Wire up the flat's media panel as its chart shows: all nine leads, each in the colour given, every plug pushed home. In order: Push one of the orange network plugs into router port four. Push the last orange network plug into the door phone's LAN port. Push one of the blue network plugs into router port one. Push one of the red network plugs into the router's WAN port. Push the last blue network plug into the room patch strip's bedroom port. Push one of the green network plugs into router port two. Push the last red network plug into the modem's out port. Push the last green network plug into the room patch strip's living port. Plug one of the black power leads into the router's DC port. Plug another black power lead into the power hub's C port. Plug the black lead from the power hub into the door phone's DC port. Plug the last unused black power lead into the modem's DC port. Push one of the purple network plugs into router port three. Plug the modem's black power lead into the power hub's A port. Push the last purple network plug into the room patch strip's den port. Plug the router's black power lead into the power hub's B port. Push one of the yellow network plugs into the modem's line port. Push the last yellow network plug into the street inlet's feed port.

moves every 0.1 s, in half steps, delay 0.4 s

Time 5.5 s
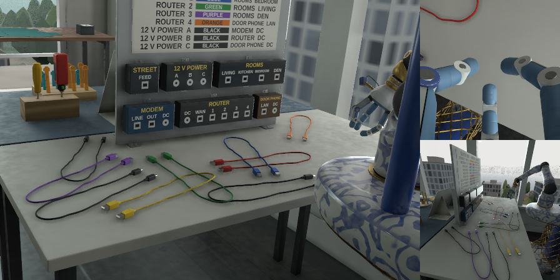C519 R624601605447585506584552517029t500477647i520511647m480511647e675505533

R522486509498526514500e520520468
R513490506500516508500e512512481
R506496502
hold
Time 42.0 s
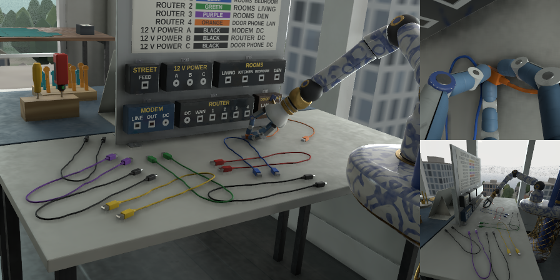C519 R546624642431570517568571483011t500493645i516508645m486507646e646526607

R542486433i490496495m512495494e531468480
R542480435
R538474440m512495494
R527464456
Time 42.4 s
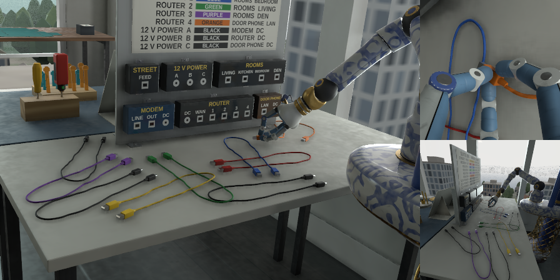C519 R555620628431570518568571483008t500495644i515507645m486506645e654519604

R516456473
R508462486i490497496
R504474493
R501488498
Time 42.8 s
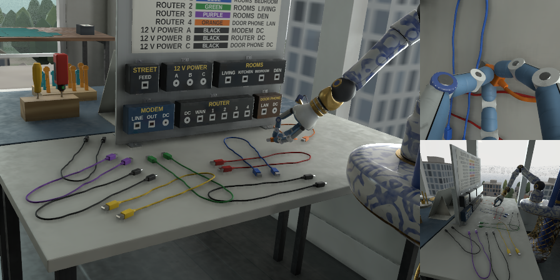C519 R564616614431570518568571483006t500496644i514506645m487506645e661511598

R500496500
Ri490498496m513496494
hold
hold
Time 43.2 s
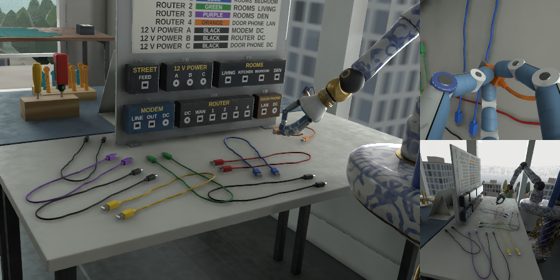C519 R567608610431571518569571483006t500496644i514506645m487506645e664503592

hold
hold
hold
R499498502
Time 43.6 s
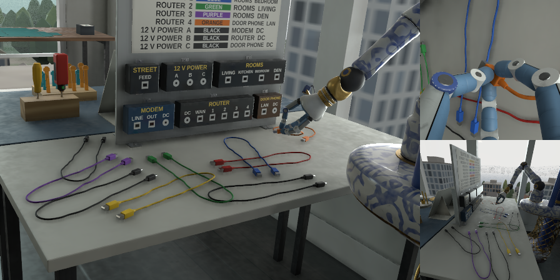C519 R567608610431571517569571483006t500496644i514507645m487506646e664503592

Ri489498495
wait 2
R503486511501510502500t499508495i484494491m519492489
R505472526503522503500t499511493i479491487m524490485
R497474539503532505500t499511493m524490484
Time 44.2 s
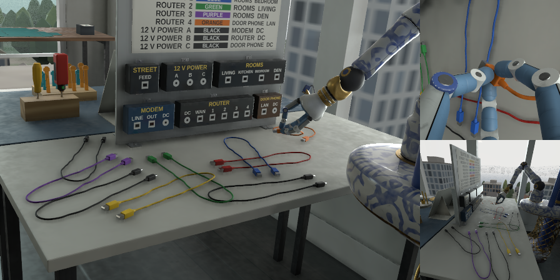C519 R566607610431571517569571483006t500496644i514507645m487506646e664503592

R485486550504542507500
R476496553507548506500t499510494m524490484
R473502548508548507500t499510494e416496511
R471508544509548505500t499510494e411508514
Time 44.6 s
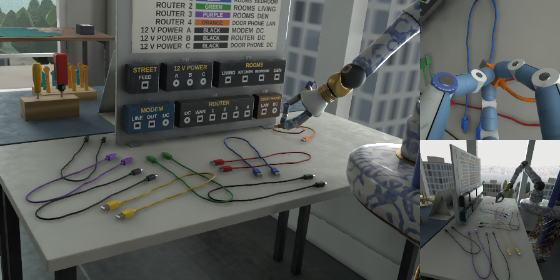C519 R567603614432569526565572476005t500498643i513506644m487506645e664500590

R471510544510550503500t499510494i479492488
R468512545510550503500t499509494
R466514546510548503500t499509494
R466516546508542500500t499509494
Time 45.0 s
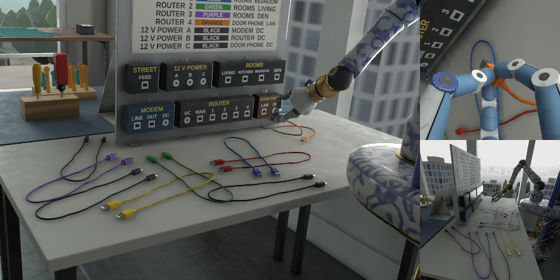C519 R562603626442563551549577460004t500498643i513506644m487506645e651499591

R466514544506534500500
R473510536504520499500
R482508526502508499500
R492504514t499509494i479493487m525491483
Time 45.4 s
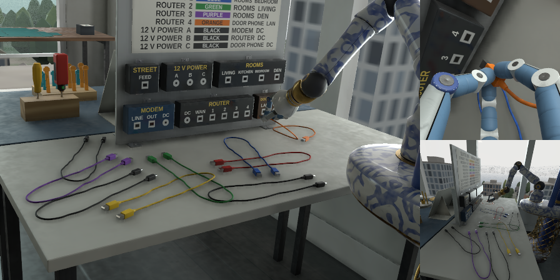C519 R555605637462558572531581451004t500498643i513506644m487506645e632505595

hold
Rt499509494
Rt499509495i479493488
R499500502t499509495m526491483
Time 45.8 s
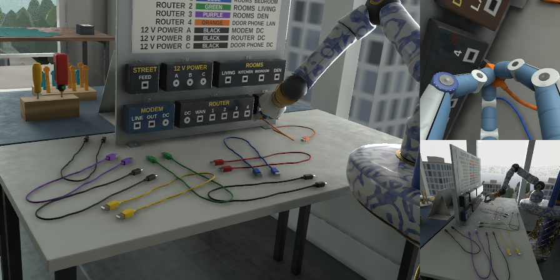C519 R550607645472556578525583449004t500498643i513506644m487506645e622511597

R493500508499494502500t499509495
R489502516500486506500t499509495
R488502519500486506500t499508495
R488500519499490504500t499508494
R490500514499494502500t499508494m526491482
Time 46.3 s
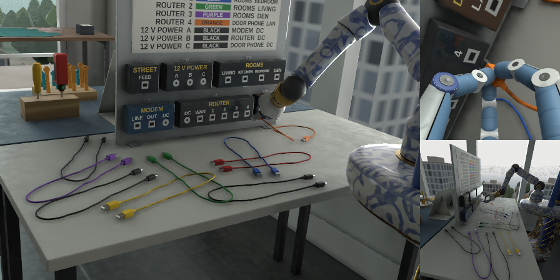C519 R549607645471556578525583450004t500498643i513507644m487506645e622512597

R493500510t499508495
R493500508t499508495
R493500508t499508496
R495500511t499508496m527491482
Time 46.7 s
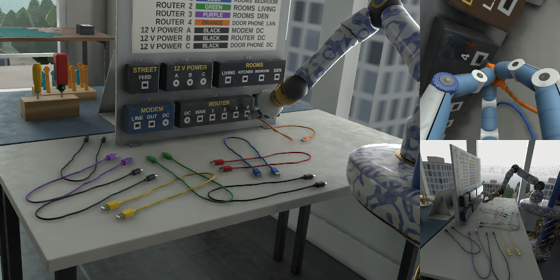C519 R546608649463555575527583452004t500498643i513507644m487506645e625513599

R495500511t498508496
Rt498507495m526491483
Rt498507496
R499500504t498507496
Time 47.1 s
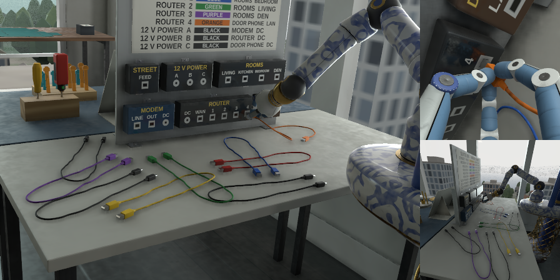C519 R545608651463555575527583452004t500498643i513507644m487506645e625514600

Rt498507496
Rt498510493i475491484m530488477
R498500508t498512492i472489481m533486474
R494500513t498512492m533486473
R494500515t498512492i472489480
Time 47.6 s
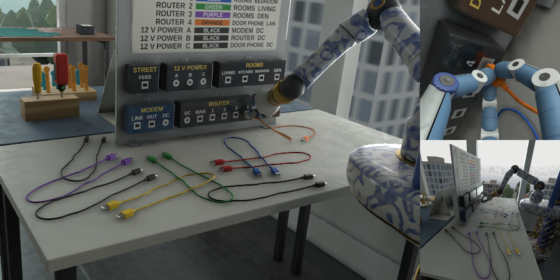C519 R544608652463555575527583452004t500498643i513507644m488507645e624515600

R493500517t498511492
R492500521t498511493m532486475
R490502520t498510494
R494500515t500515489i474485481m528484478
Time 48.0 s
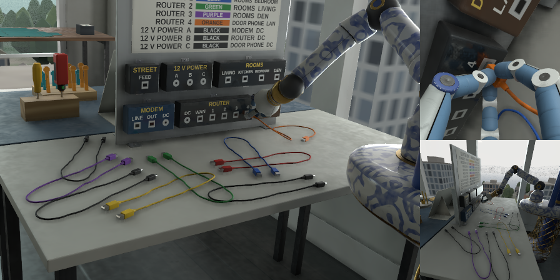C519 R544608653462555574527583452003t500499642i513507644m488507645e624515600

hold
hold
R496502515
R496502513t500512492i477488485m524485483
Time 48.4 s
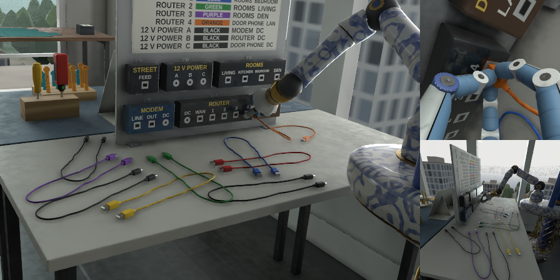C519 R543607654462555574527583451003t500500642i513507644m488507645e624516600

R500502506t500505497i490495495m511493494
R504502499t500499500i500501500m500500501
R505502497t500499500i501501500m499500500
R505502497t500499500i501501500m499501500
R505500497t500499499i501501500m499501499
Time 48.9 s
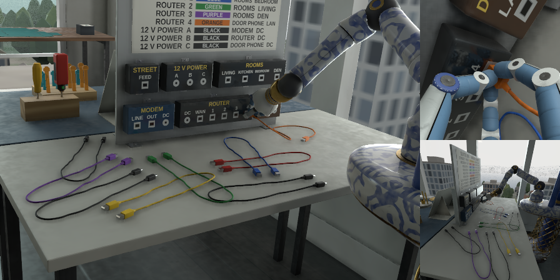C519 R543607654462555574527583452004t500501641i513506644m488508645e624516600

R506498493t500496499i504503500m498503499
R514488481t500483502i508505501m493505500
R523474465500498500500t500482504i507505502m492505501
R536460442498488499500i503503502m495503501
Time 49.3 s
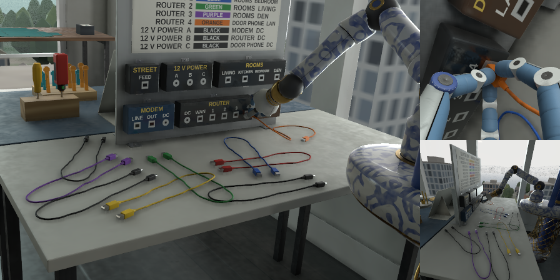C519 R544608653462555575527584452008t500497643i515507644m485508646e624515600

R551448425498474499500t500494502m500500501
R565454419497460497500i498499500m502498500
R572468425495450496500i498499500
R579484450495444496500
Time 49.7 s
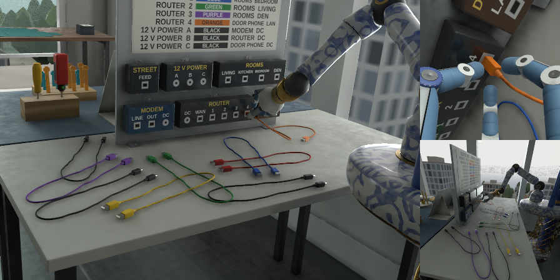C519 R548604647461555574527583452029t500482645i522511646m478513646e627511598

R590498483495442496500
R593506508495442496500
R591508522497442495500
R590510533497442495500
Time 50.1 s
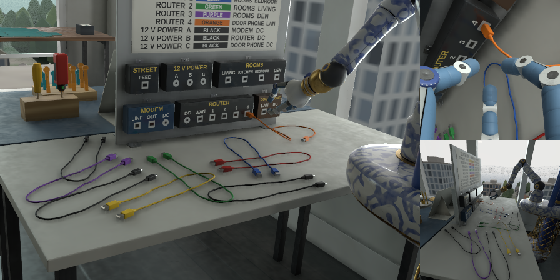C519 R562595630442558557543581461030t500478646i520511646m479512646e646497590

R589512536497442495500
R586514540500442494500
R583516545500442494500
R573518557500444494500
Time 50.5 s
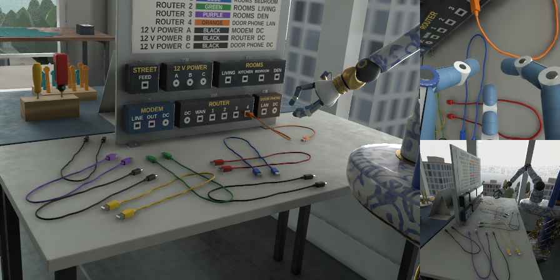C519 R581597631427563526560578481029t500478646i520511646m480511646e682506586

R558518571500444494500
R518516580500446492500
R476516583500450492500e362556593
R453526568502458494500
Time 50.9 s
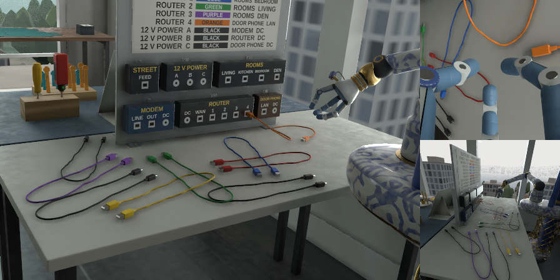C519 R599600639425566493566575508029t500478646i520511646m480511646e700531586

R453550538502466494500
R463558512502474494500
R476548497
R487532494502496499500
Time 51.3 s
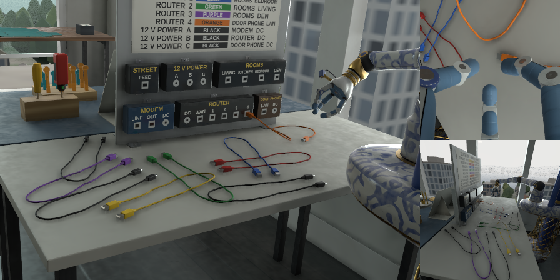C519 R601603656436569465560572533029t500478646i520511646m480511646e681545603

hold
R498502499
hold
hold
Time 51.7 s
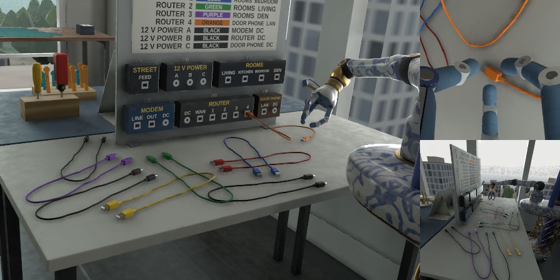C519 R594614658444570457556571543029t500478646i520511646m480511646e660555611

R500504492
R501510484
R503518474500498500500
R503524468
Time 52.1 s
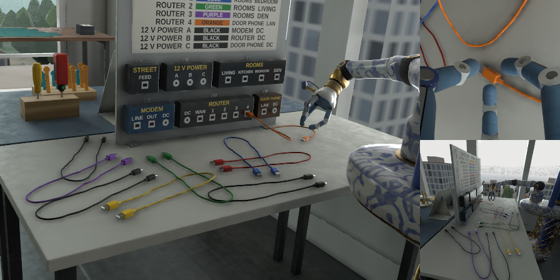C519 R594615658444571457556571544029t500478646i520511646m480511646e660555611

R502526473
R501524482
R500520492e506520500
R501516498e499520502
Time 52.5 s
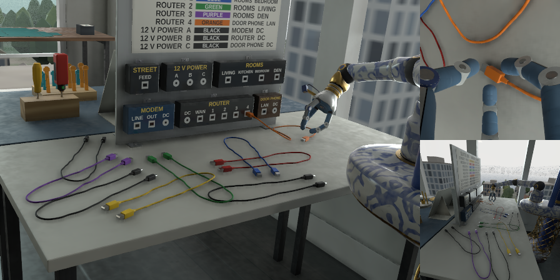C519 R594618653445571456556570544029t500478646i520511646m480511646e664555610

R500512500
R500508500
hold
Rm500502501
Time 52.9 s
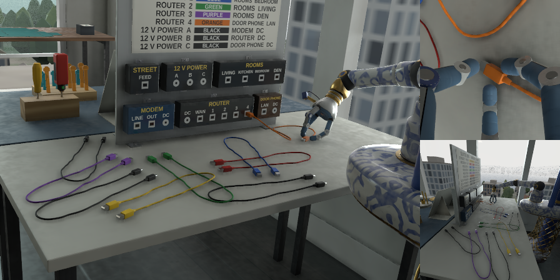C519 R595623650445571456556571544029t500478646i520511646m480511646e668557609

Ri500502501
hold
Rt500502501i498501501m502502501
R500506500t500504501i496499501m504500501
Rt500504500i495499500
R498506499t500506500i495499500m504500501
R498506499t500506500i495499500m505500500
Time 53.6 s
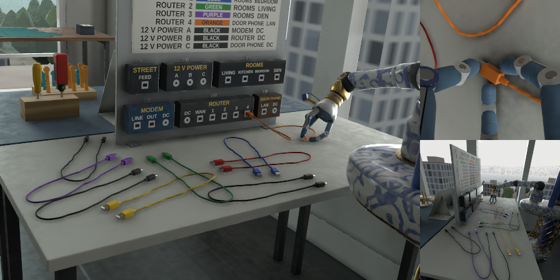C519 R595624650445571456556571544028t500478646i520510646m480510646e668558609

Rt500505500i496499500m505500500
Rt500506499i500502500m500503500
R500504500t500506500
Rt500505500
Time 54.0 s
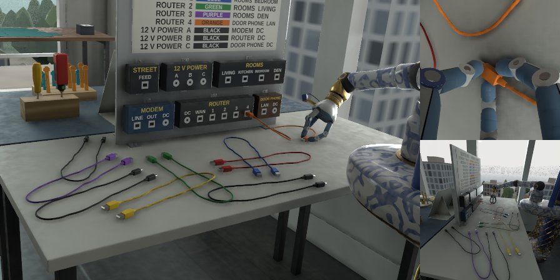C519 R595625650445571456556571544017t500484647i515507646m484506646e668558609

R500504500t500501499i496500499m504501499
R500502500500498500500t500504497i491497497m509498497
R500490500
R500470500500500500500t500505497m509498497
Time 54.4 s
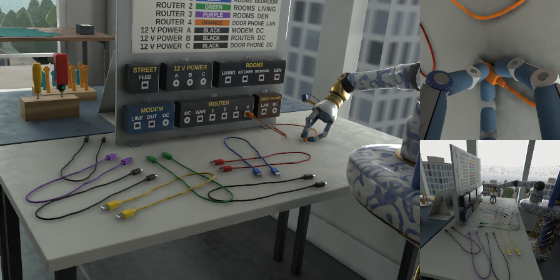C519 R595625650445571456555571544012t500490647i514506646m485506646e668559609

R497448495i490496496m510497496
R495436488t500504498i489496495m512496495
R493442481i488495494m513496494
R492454477t500504498i487495493m514495493
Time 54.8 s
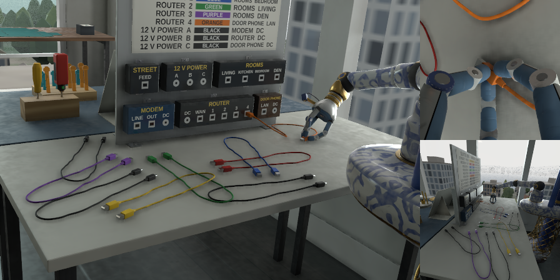C519 R595623650445571456555571544009t500492645i513506646m486506646e668558609

R494468479i486495493e516486494
R496480486
R496490493m514496493
hold
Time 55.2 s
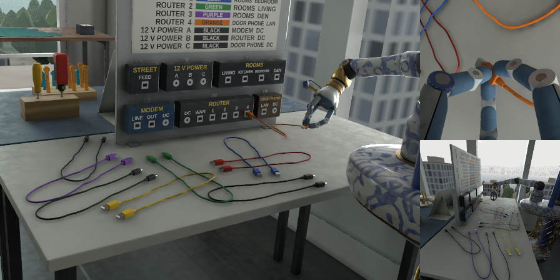C519 R593611647445571456555570544007t500493645i513505646m486505646e671550608

hold
Ri486496493
R500498500500502500500t500506497i484495491m517495491
R492494493499510502500t500510494i478491486m523492486
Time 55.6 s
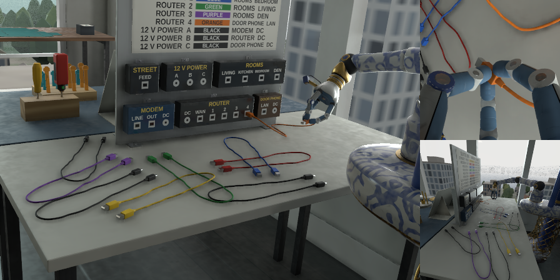C519 R592607644445571456555571544007t500493645i513505646m486505646e674547607

R483490487499522502500t500511494i477491485m524492485
R476486483499536502500i477490485m525491484
R472484481499546502500t500510494i476490484m526491483
R472484483499550504500i475490484
R470486487499550504500e536460471
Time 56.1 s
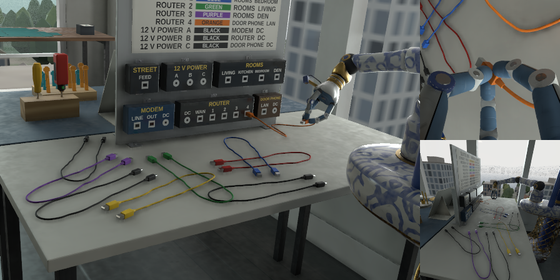C519 R592607644443570458556571542006t500494644i512505646m487505646e675546606

R471490492499550504500i475490483
R472492496499552504500
R473496498501552504500m527492482
R473498500501550502500
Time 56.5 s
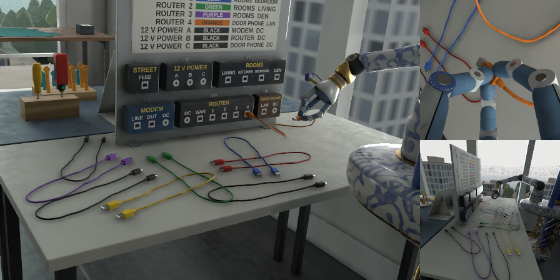C519 R585604641432570478566572522005t500495644i512505645m487504646e685538600

R473500507499550502500t500509495
R474504509499550502500i475491483m527492483
R478506512501550502500
R478506517502552501500
